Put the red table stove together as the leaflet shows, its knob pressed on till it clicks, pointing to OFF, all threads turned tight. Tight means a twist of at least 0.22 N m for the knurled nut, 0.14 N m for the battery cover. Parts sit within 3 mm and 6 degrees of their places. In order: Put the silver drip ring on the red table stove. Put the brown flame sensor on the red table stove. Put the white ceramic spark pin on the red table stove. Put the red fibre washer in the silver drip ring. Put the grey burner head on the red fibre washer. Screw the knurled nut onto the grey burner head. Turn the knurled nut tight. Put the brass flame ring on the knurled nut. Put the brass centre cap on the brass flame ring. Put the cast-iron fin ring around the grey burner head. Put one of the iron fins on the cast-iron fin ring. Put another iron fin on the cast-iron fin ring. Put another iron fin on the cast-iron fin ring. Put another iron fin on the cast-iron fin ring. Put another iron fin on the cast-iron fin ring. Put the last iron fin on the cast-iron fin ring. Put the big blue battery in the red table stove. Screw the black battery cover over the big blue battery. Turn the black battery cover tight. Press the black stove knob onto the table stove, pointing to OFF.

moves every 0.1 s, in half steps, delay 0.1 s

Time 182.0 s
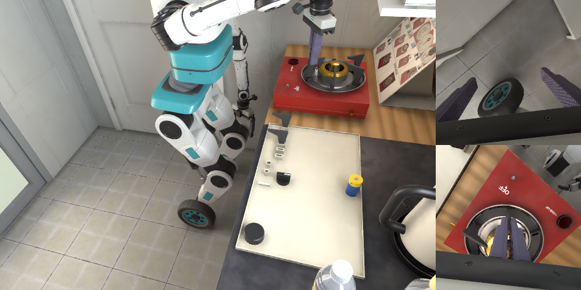C544 R573644494500600500477500597005e526562437 L514810594496600495570499428128e510667596

hold
R499504498
R497508499501500497500
R499508498
R500510500
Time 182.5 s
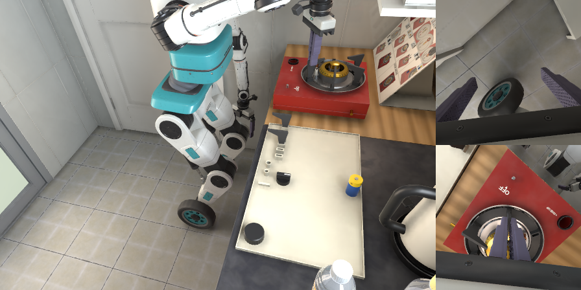C544 R573645494501600500477500597005e526562437 L514810594496600495570499428128e510667596

R500514500
R502500499
R500500500
hold
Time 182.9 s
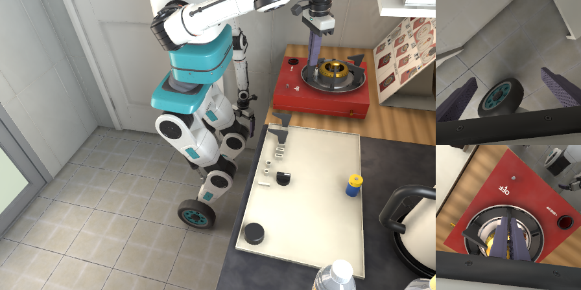C544 R573645494501600500477500597005e526562437 L514810594496600495570499428128e510667596

hold
hold
hold
R500476500
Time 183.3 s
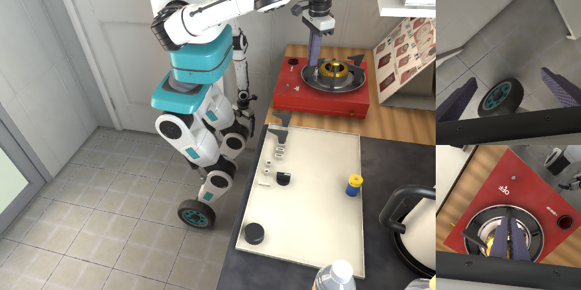C544 R573645494501600500477500597005e526562437 L514810594496600495570499428128e510667596

R499454498
R499456489503502501500
R495474476506506504500
R489494450513510505500
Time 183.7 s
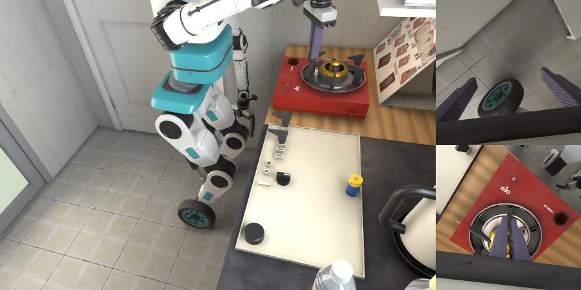C544 R573637492501600502478498598005e524559435 L514810594496600495570499428128e510667596

R485508427521514503500
R482516413526518503500
R480518408527520505500
R482520409527520505500
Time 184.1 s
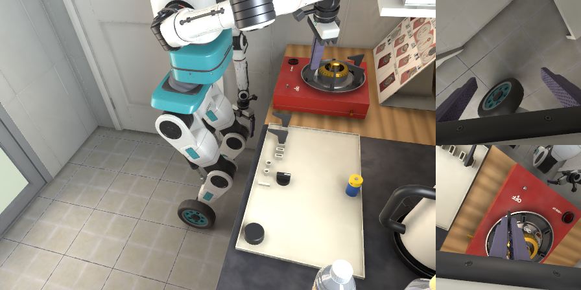C544 R570639475500598519490481598005e515564417 L514810594496600495570499428128e510667596

R484518408526520503500e425540423
R484518408525520501500e421538434
R482518409524520499500e421542443
R484516408526520498500e421544452
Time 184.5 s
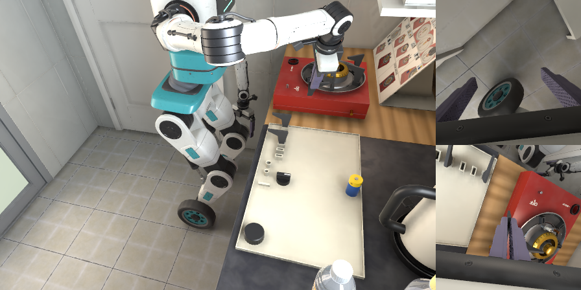C544 R566644455503592539506461592005e498573399 L514810594496600495570499428128e510667596

R485516405526520498500e426544463
R486516407525518497500e432540471
R488514410524518495500e441534480
R491512427520516495500
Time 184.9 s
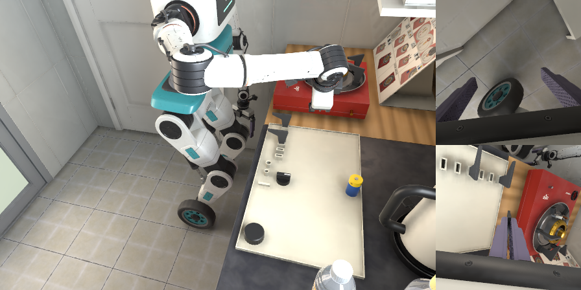C544 R562647434512582556518443580005e481583390 L515810594496600495570499428128e510667596

R493508448513512496500
R496504473506506499500
hold
hold
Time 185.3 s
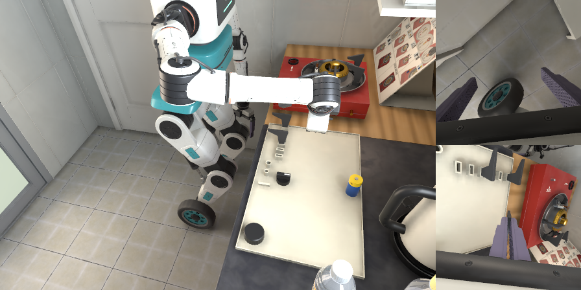C544 R561649424518577562522436573005e474588388 L514810594496600495570499428128e510667597

hold
R503496525494494501500
R507490552486490503500
R513484573479486503500
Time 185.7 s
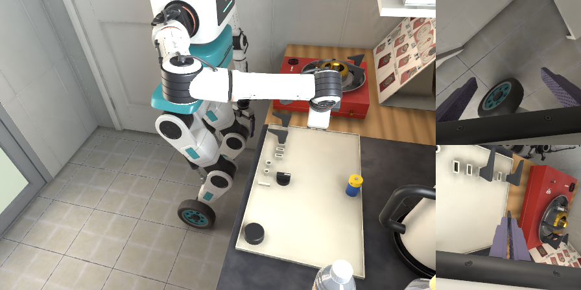C544 R561648428516579559520439576005e476587388 L514810594496600495570499428128e510667597

R513482587477482502500
R513482591475480503500e566456526
R516480592474480502500e571450537
R516480592474480502500
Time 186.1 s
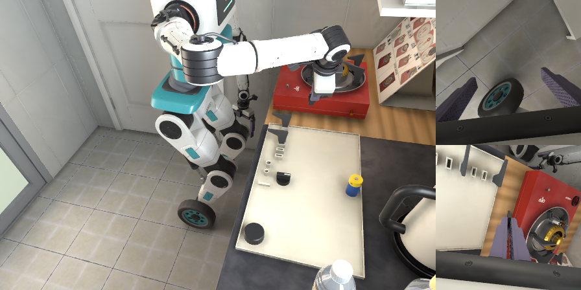C544 R565644450505590543508457590005e491577395 L514810594496600495569500428128e510667596

R516480592475482499500
R516480592474482497500
R518478591474480497500
R518478591476480496500
